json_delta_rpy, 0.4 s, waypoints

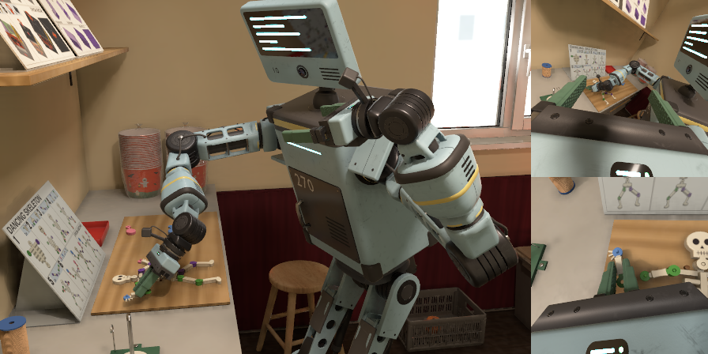R 579 -111 864, 70 -2 -71, -3 -100 0, 13. L 334 336 1354, 30 -94 -16, -90 -33 27, 110. Base. Camera 867 1186 1528, -44 -86 -27, -89 46 -2

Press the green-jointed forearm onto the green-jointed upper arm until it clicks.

{"right": {"position": {"x": 3.1, "y": -30.5, "z": -2.1}, "rotation": {"roll": 0.0, "pitch": 0.1, "yaw": -0.1}, "grip": 0.00}, "left": {"position": {"x": 0.2, "y": 0.0, "z": -0.1}}}
